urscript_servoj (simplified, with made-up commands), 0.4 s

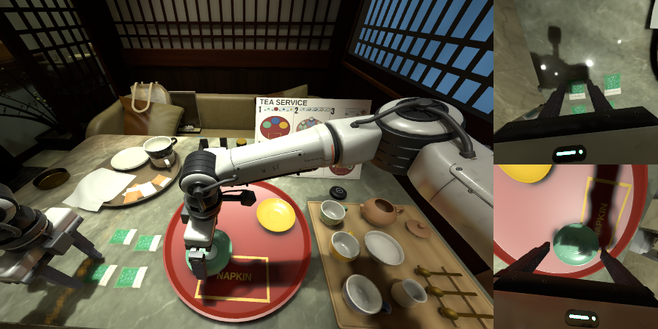R joints 95 0 -104 94 -87 70 7, 367 94 56, 1 10 -99, -100 7 0, 128. L joints 99 89 -113 124 -98 77 -57, 324 392 34, 1 0 -100, 100 -7 1, 55. Torso joints 288. Base. Camera 154 -2 515, 75 -1 -66, -2 -100 0
right: servoj([1.6544, 0.0078, -1.8096, 1.6482, -1.5190, 1.2267, 0.1244])
right: rq_move(0)
left: servoj([1.7204, 1.5499, -1.9774, 2.1724, -1.7173, 1.3520, -1.0036])
left: rq_move(146)
set_torso([0.288])
set_base([0.000, 0.000, 0.0000])

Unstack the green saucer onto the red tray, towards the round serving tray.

right: servoj([1.6181, -0.0010, -1.8415, 1.6324, -1.5541, 1.1971, 0.1245])
set_base([0.000, 0.000, -0.0002])
